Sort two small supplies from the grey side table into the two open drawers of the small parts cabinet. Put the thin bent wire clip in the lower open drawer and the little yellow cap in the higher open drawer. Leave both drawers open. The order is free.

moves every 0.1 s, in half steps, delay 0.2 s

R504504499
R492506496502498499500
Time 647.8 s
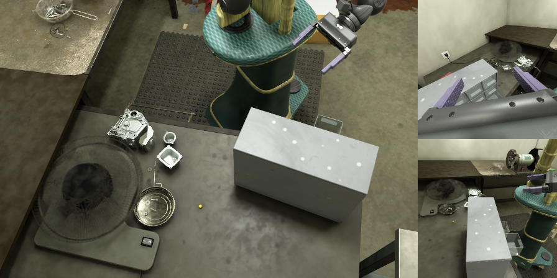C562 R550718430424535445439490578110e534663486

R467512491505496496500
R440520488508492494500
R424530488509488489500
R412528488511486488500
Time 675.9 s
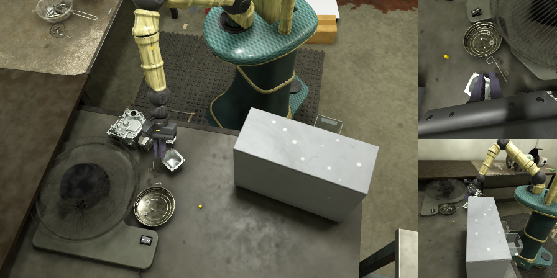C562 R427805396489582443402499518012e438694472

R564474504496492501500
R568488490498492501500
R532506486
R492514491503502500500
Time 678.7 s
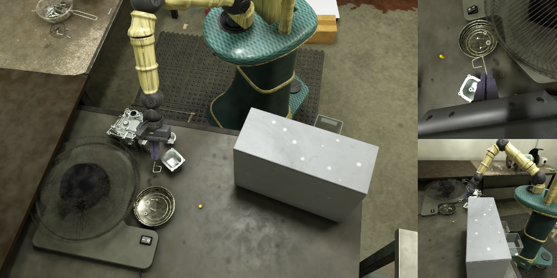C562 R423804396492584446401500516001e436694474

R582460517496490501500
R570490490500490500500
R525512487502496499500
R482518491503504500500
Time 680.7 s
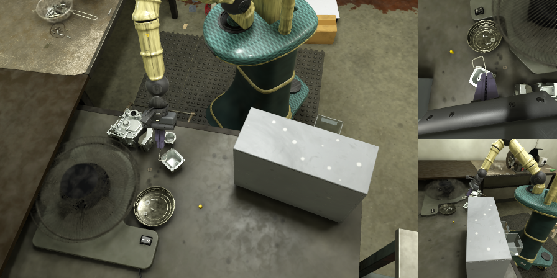C562 R431797401493584446401500514001e441687478

R541494531504506499500
R563490547507508499500
R572492554509512498500
R583490561512512498500
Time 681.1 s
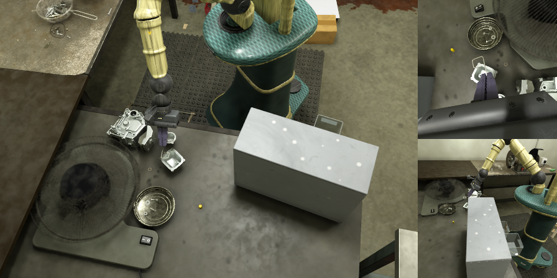C562 R434796404492585447401500516001e442684479

R585488564512512498500
R586488561512512498500
R596490558510510494500
R630474568510510497500
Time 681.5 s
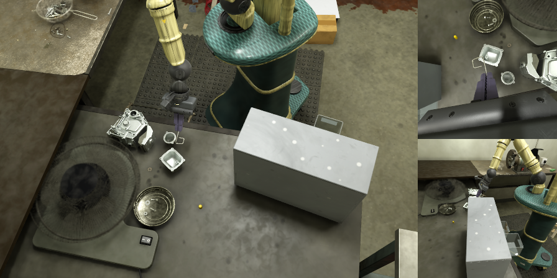C562 R446793418486588455404499528001e448676484

R646470571510510497500
R636486556513512494500
R603498544515518493500
R582504535518526493500
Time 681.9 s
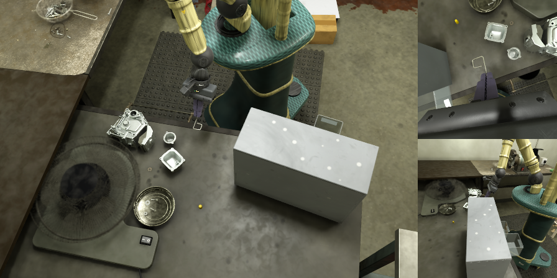C562 R468789430486592463407500536001e463666484

R555510525516532491500
R549510524514536491500
R578500539507536496500
R595508514504534502500
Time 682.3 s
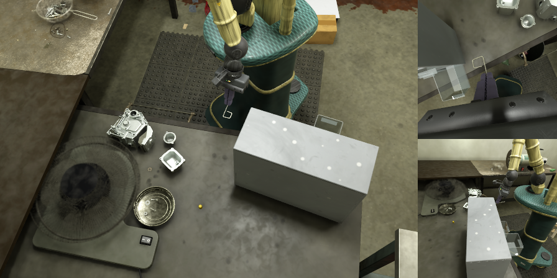C562 R492787438487596475412501548001e481662480

R594522491503532503500
R593524490497532505500
R596526487492532509500
R588532478491528511500
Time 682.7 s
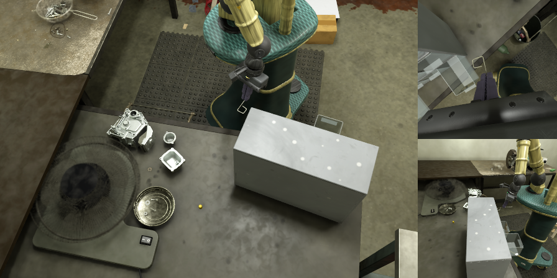C562 R507787443483597482425499567001e491664473

R577530477492526509500
R560520484494520508500
R543514490494512505500
R523510493497506503500
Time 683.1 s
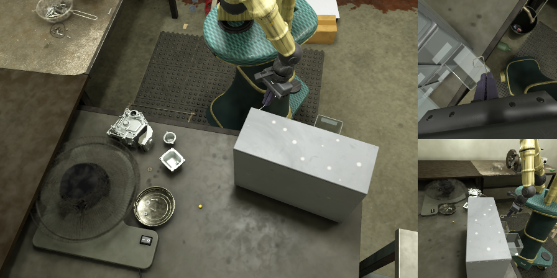C562 R528793440471594482445499583001e507674459

R509506498
hold
hold
hold
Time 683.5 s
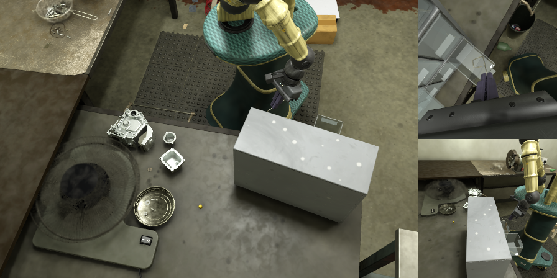C562 R533795439467593481450500587001e513678456

hold
R502502499
hold
R499502498
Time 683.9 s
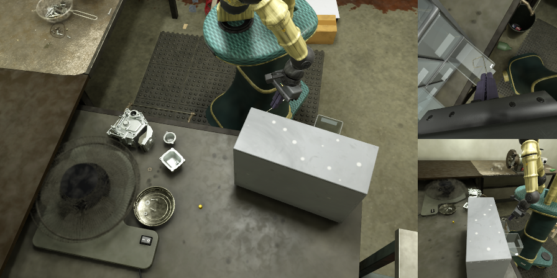C562 R533795439468593481450500586001e513678456

R521496516499496498500
R547490528497494503500
R546492529497494503500
R531500515498494501500
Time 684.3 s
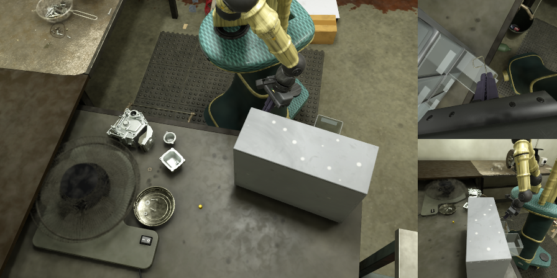C562 R527796436468593483453499588001e507676457

hold
hold
hold
R448514463503510497500
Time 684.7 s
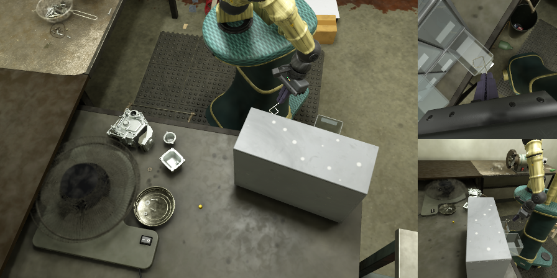C562 R541793444468592478445501584001e517677458

R445506478502512499500
R479496500
R498506488500502500500
hold
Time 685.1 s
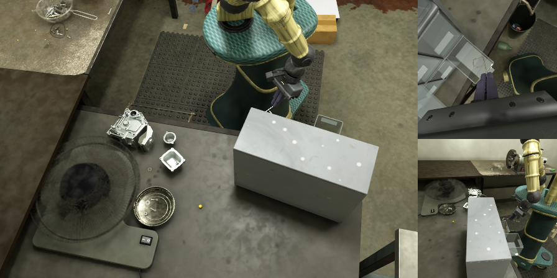C562 R534794441468593480449500586001e514677456

R501500502
hold
hold
hold
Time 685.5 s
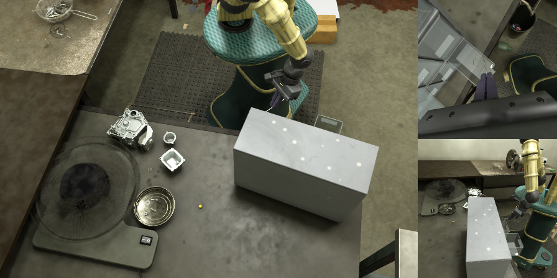C562 R533795439468593481450501586001e513677456

hold
hold
hold
hold
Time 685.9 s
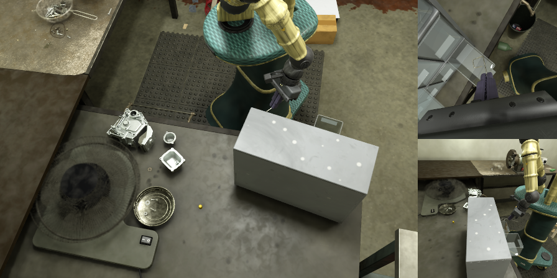C562 R532795439468593481450500586001e512677456

hold
hold
hold
R506502500
R510502502
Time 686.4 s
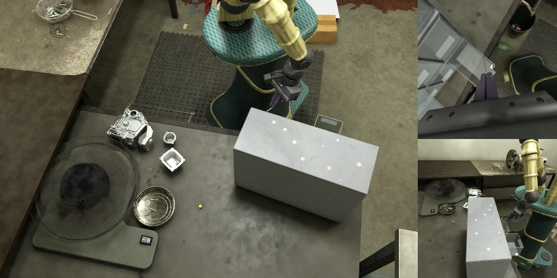C562 R532795439468593481450500587001e512677456

R509502505500498500500
R532494520498496501500
R537498516
R519504505
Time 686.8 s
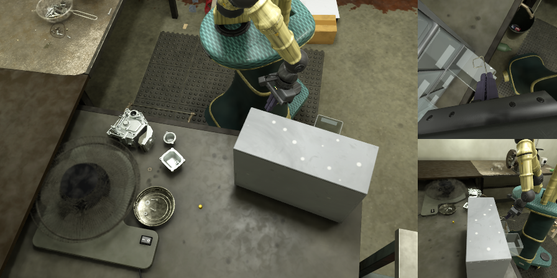C562 R529795438467593482452500588001e510676456

R501508492
R478510477503502500500
R469506485502502499500
R483500499500504500500
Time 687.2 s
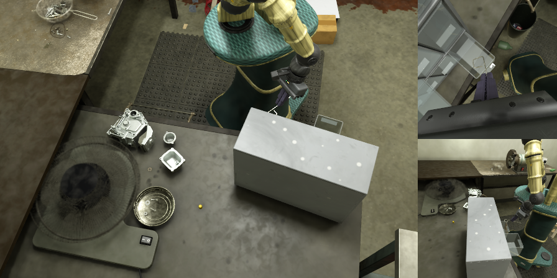C562 R538794441468592480448500586001e516677456

hold
R500504494
R504506492500500500500
hold
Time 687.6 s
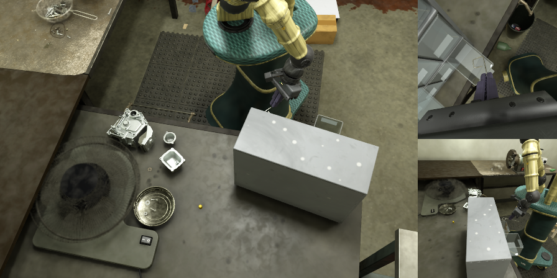C562 R533795440467593482450500587001e513677456

hold
hold
hold
R507502499
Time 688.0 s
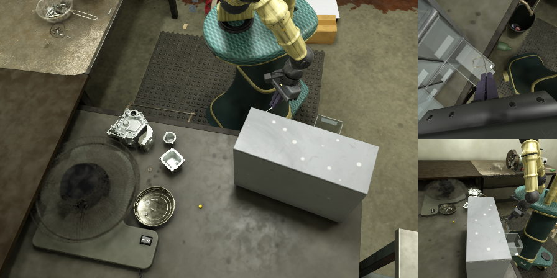C562 R532795439468593482450500587001e512677456

hold
hold
hold
R502502499
